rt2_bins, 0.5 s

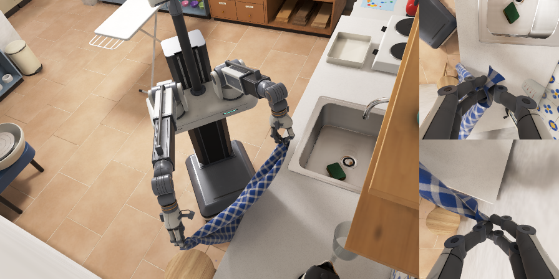R 830 -278 1186, 53 -7 -85, 79 -33 52, 0, tips 0 -2 145, 12 9 148, -12 -4 145. L 571 240 1205, 22 3 -97, 69 70 18, 0, tips 0 4 144, 12 -10 145, -12 -8 146. Camera 1329 -107 2336, -62 4 -78, 28 94 -17

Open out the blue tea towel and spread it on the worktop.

0 165 192 97 139 102 129 255 128 128 128 128 128 128 128 128 128 182 184 125 133 128 128 255 128 128 128 128 128 128 128 128 128
